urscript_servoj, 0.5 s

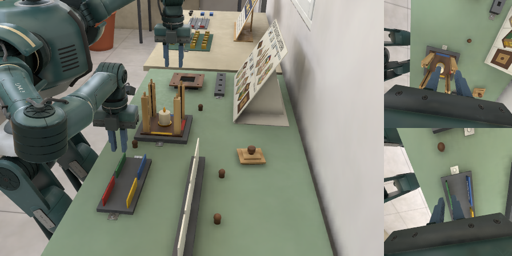R joints 85 53 -93 141 -97 87 -2, 280 -165 77, 0 1 -100, 100 1 0, 18. L joints 115 42 -100 116 -71 89 -18, 386 143 210, 0 0 -100, 100 1 0, 34. Torso joints 404. Base. Camera 564 -963 621, -9 86 -51, 99 11 1
servoj([1.4784, 0.9265, -1.6257, 2.4603, -1.7017, 1.5269, -0.0404]) # right
rq_move(214) # right
servoj([2.0017, 0.7370, -1.7380, 2.0170, -1.2337, 1.5456, -0.3150]) # left
rq_move(177) # left
set_torso([0.404])
set_base([0.000, 0.000, 0.0000])

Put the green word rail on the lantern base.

servoj([1.4439, 0.9263, -1.6483, 2.4525, -1.7539, 1.5048, -0.0385]) # right
servoj([2.0401, 1.1545, -1.7151, 2.1338, -1.2593, 1.7123, -0.5770]) # left
set_base([0.000, 0.000, -0.0002])
